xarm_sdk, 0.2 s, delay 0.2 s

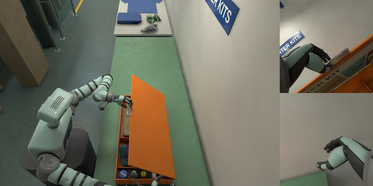R 713 -329 390, 56 70 -44, 82 -51 25, 44, tips 12 11 105, 18 68 106, 4 68 105. L 529 113 359, 68 -19 -71, -72 1 -69, 14, tips 13 -26 104, 18 -52 105, 3 -53 105. Base. Camera 589 -566 1238, 1 67 -74, 100 -1 0
right.set_servo_cartesian([712.8, -329.0, 389.9, 151.1, -59.5, 83.8])
right.set_gripper_position(468)
right.move_thumb(12.4, 11.1, 104.5)
right.move_index(18.0, 68.4, 105.7)
right.move_middle(3.8, 67.7, 105.2)
left.set_servo_cartesian([528.8, 112.6, 359.2, -135.5, -7.8, -98.0])
left.set_gripper_position(149)
left.move_thumb(12.9, -26.0, 104.4)
left.move_index(17.7, -52.4, 105.1)
left.move_middle(3.2, -53.0, 104.9)
base.move(0.0, 0.0, 0.0)

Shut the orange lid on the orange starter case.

right.set_servo_cartesian([711.8, -329.1, 390.6, 150.9, -59.5, 83.9])
right.set_gripper_position(471)
right.move_thumb(12.5, 10.8, 104.5)
right.move_index(18.1, 68.6, 105.7)
right.move_middle(3.8, 67.8, 105.1)
left.set_servo_cartesian([540.7, 112.3, 360.1, -135.4, -7.7, -98.0])
left.set_gripper_position(0)
left.move_thumb(12.8, -30.2, 103.5)
left.move_index(17.7, -52.5, 105.1)
left.move_middle(3.2, -53.1, 104.9)
base.move(-11.2, 0.0, 0.0)
